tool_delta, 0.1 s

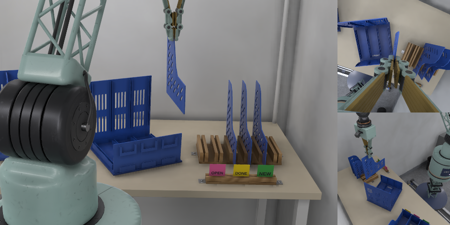R 21 271 1577, 1 100 1, 97 -1 24, 2. Base. Camera 693, 1 33 94, 100 -3 0

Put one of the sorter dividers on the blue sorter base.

R504451473501499493498 B500500500
